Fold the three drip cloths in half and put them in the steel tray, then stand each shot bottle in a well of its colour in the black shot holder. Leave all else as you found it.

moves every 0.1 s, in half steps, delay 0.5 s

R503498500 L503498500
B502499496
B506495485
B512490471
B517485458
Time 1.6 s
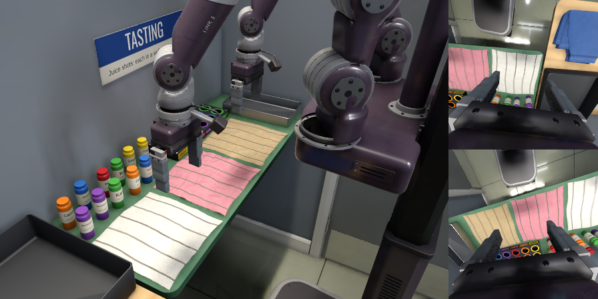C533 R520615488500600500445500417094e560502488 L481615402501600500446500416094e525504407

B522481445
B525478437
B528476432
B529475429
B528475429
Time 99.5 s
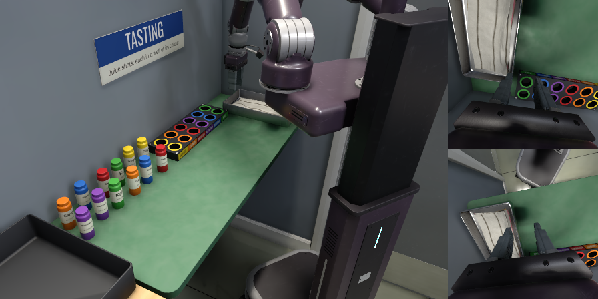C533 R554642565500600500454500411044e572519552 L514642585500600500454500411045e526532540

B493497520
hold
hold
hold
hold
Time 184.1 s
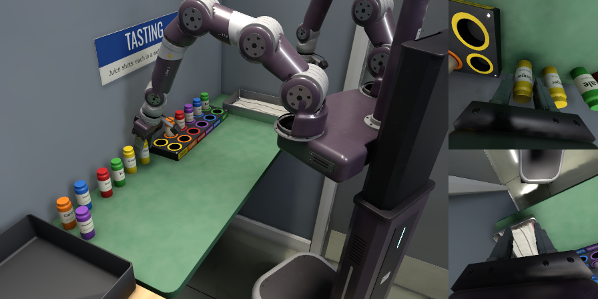C533 R576643571500600500433500426044e596523549 L436665505470594515455500411044e489553483

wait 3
L502498499500500500497
hold
L502498499500500500497
hold
L503498500500500500497
hold
L504498499500500500497
hold
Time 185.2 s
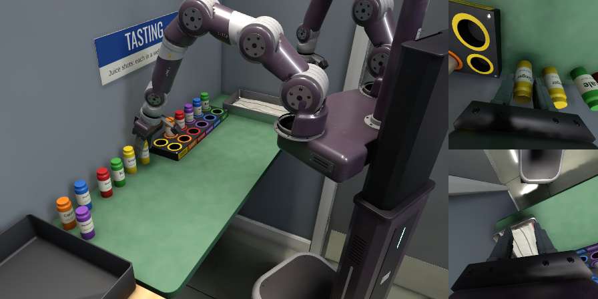C533 R576643571500600500433500426044e596523549 L436665505470594515455500411041e489553483

L502498499
L502498499501500502497
hold
hold
hold
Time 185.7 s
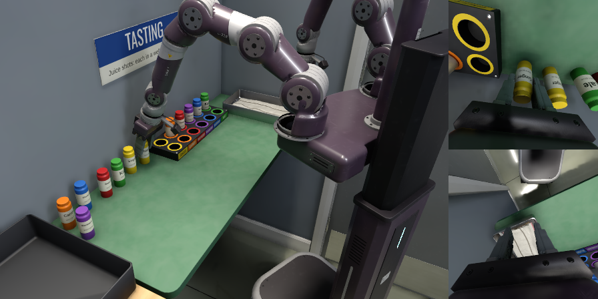C533 R576643571500600500433500426044e596523549 L436665505470594515455500411036e489552483

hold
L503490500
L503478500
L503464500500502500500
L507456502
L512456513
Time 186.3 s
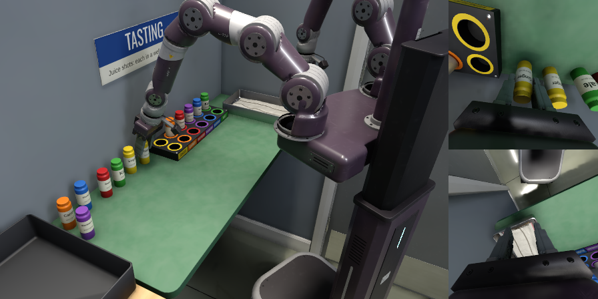C533 R576643571500600500433500426044e596523549 L436665505469594515455500411036e489553483

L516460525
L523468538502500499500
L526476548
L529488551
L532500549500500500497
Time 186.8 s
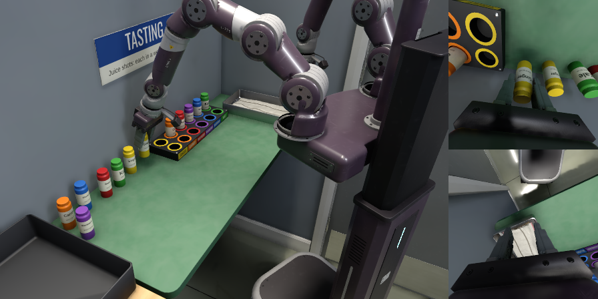C533 R576643571500600500433500426044e596523549 L437658506469594516454500411036e491547482

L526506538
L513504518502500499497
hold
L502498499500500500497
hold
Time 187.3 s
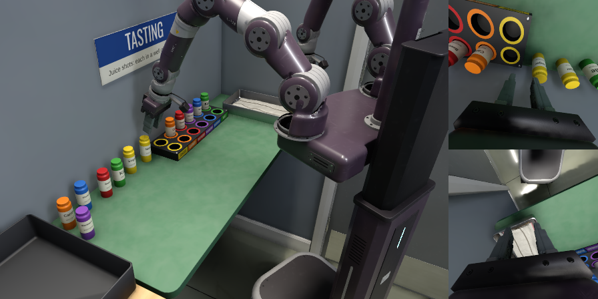C533 R576643571500600500433500426044e596523549 L443652518469594515454500411030e497542488

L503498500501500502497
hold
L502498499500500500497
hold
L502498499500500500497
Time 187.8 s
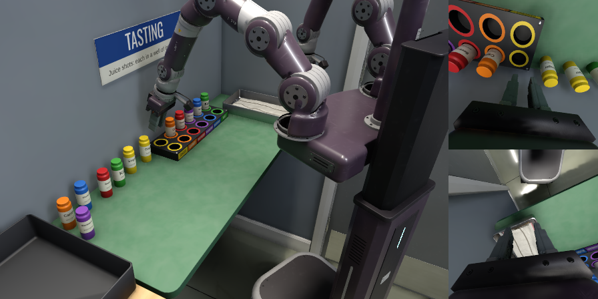C533 R576643571500600500433500426044e596523549 L445653521470594515454500411024e498543491

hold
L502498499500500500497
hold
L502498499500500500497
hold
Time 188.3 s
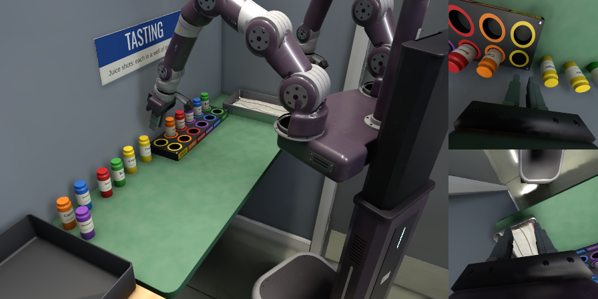C533 R576643571500600500433500426044e596523549 L445653521469594516454500411015e498543491

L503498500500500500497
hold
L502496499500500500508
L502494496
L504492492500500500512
